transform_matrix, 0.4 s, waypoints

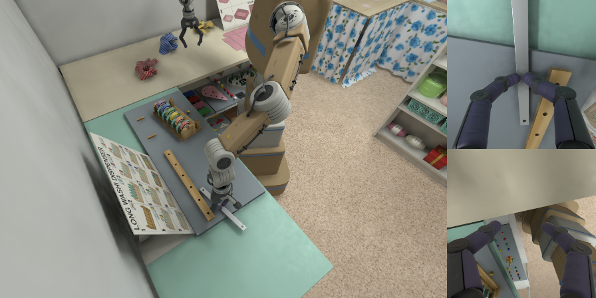R 386 -239 989, -1 0 -100, -97 -25 1, 57, tips 0 -37 146, 0 37 146. L 283 658 840, 0 0 -100, 75 66 0, 2, tips 0 10 145, 0 -9 145. Base. Camera 306 1026 1675, -5 -60 -80, -100 7 0
right matrix: 0.253 -0.967 -0.006 0.386 -0.967 -0.253 0.002 -0.239 -0.004 0.005 -1.000 0.989; gripper: 0.057; thumb: 0.000 -0.037 0.146; index: 0.000 0.037 0.146
left matrix: -0.660 0.751 -0.002 0.283 0.751 0.660 0.005 0.658 0.005 0.002 -1.000 0.840; gripper: 0.002; thumb: 0.000 0.010 0.145; index: 0.000 -0.009 0.145
base: 0.000 0.000 0.000

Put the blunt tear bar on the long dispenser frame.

right matrix: 0.253 -0.968 -0.006 0.385 -0.968 -0.253 0.003 -0.240 -0.004 0.005 -1.000 0.989; gripper: 0.058
left matrix: -0.661 0.751 -0.002 0.287 0.751 0.661 0.004 0.645 0.004 0.002 -1.000 0.869; gripper: 0.000; thumb: 0.000 -0.002 0.139; index: 0.000 0.008 0.136
